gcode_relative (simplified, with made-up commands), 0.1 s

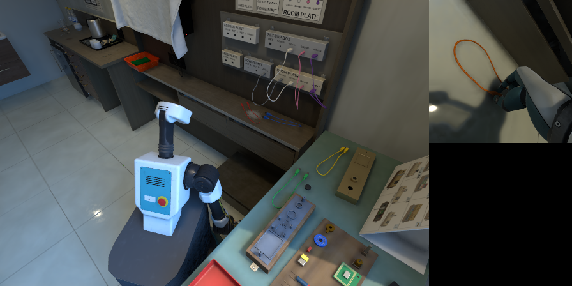R 294 -304 23, -11 -7 -99, 94 -34 -8, 0, tips 16 38 124, 16 59 125, 7 44 65, -10 41 58, -21 39 53. Base. Camera -445 -438 1643, 69 24 -68, 26 -96 -7

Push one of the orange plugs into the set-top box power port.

G91 G1 X-0.2 Y-0.8 Z3.0 A-0.2 B0.5 C-0.1 S0.0
M100 (middle) 0.0 1.0 -0.3
